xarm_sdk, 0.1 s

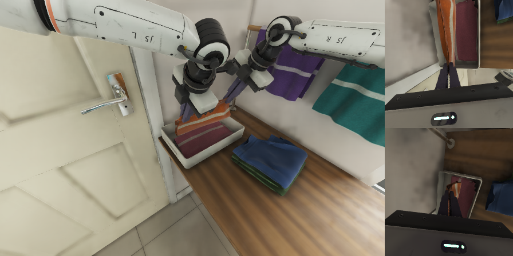R 647 -137 174, 32 31 -90, -75 -50 -44, 4. L 534 25 174, 40 20 -90, -73 -52 -44, 5. Base. Head 0 42. Camera 154 0 467, 74 0 -67, 0 -100 0
right.set_servo_cartesian([647.4, -137.1, 174.4, -153.8, 3.8, -54.4])
right.set_gripper_position(26)
left.set_servo_cartesian([534.3, 25.2, 173.7, -153.7, -3.4, -56.1])
left.set_gripper_position(35)
base.move(0.0, 0.0, 0.0)
head.move(0.0, 42.0)

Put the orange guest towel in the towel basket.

right.set_servo_cartesian([664.1, -127.2, 160.7, -153.2, 3.3, -54.7])
right.set_gripper_position(0)
left.set_servo_cartesian([549.8, 37.5, 160.0, -153.2, -3.3, -56.0])
left.set_gripper_position(0)
base.move(0.1, 0.0, 0.0)
head.move(-0.1, 42.0)
